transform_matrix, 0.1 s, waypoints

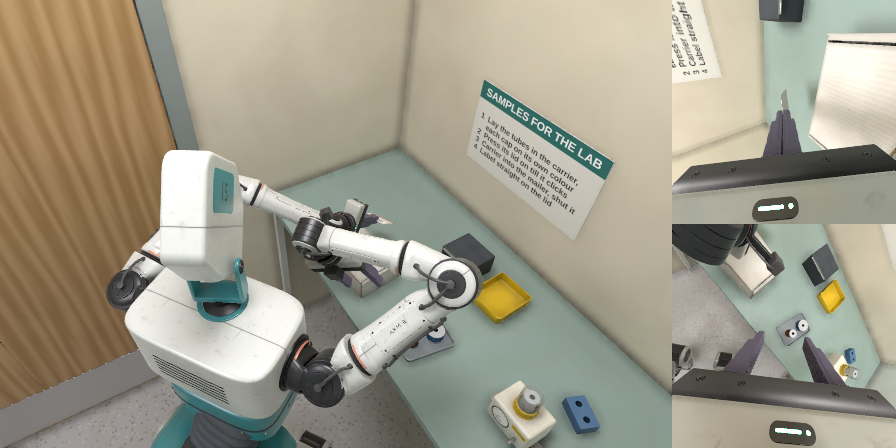R 332 -198 269, 39 -32 -86, 11 -91 39, 72. L 642 -106 163, 82 -18 -54, -53 11 -84, 0. Base. Camera -347 -445 1196, 64 30 -71, 42 -91 0
right matrix: 0.914 0.112 0.390 0.332 0.249 -0.914 -0.321 -0.198 0.321 0.391 -0.863 0.269; gripper: 0.072
left matrix: -0.216 -0.532 0.819 0.642 -0.976 0.115 -0.183 -0.106 0.003 -0.839 -0.545 0.163; gripper: 0.000
base: 0.000 0.000 0.000

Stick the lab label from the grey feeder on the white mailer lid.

right matrix: 0.913 0.112 0.391 0.332 0.249 -0.914 -0.320 -0.199 0.322 0.390 -0.863 0.269
left matrix: -0.212 -0.535 0.818 0.642 -0.977 0.109 -0.182 -0.107 0.008 -0.838 -0.545 0.164
base: -0.033 -0.003 0.160
